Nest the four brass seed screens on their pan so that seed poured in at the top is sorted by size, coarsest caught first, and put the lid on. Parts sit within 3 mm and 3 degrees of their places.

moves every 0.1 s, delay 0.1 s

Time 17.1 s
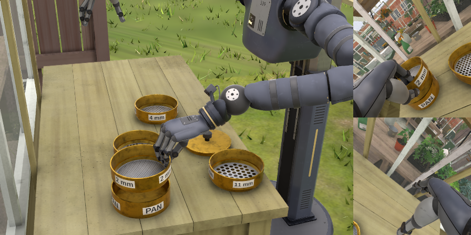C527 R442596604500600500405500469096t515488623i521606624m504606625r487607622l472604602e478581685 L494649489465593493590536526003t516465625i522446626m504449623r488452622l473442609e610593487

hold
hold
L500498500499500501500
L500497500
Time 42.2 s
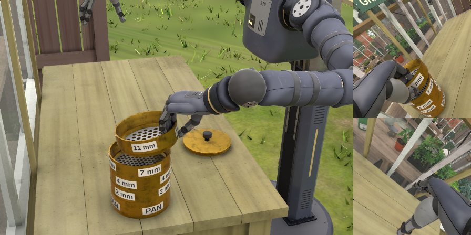C527 R442596604500600500405500469096t515488623i521606624m504606625r487607622l472604602e478581685 L498624476472594519583534455001t516463624i521444625m504450624r488451622l472442609e598602487

hold
hold
hold
hold
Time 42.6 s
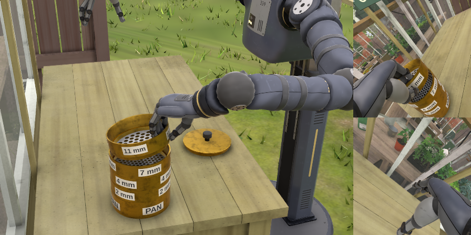C527 R443596604500600500405500469096t515488623i521606624m504606625r487607622l472604602e478581685 L496624476472594519582533454001t516463624i521444625m504450624r488451622l472442609e597602487

Lt497486495r500503498l501501500
L500498501500500502500
hold
hold
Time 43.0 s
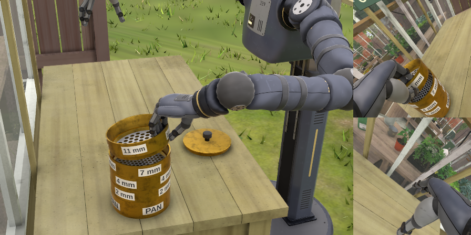C527 R442596604500600500405500469096t515488623i521606624m504606625r487607622l472604602e478581685 L496624476472594519582534454001t516463624i521444625m504450624r487451622l473442610e597602487

hold
L502505501501500506500
L504511502502500511500
L504511501502500509500
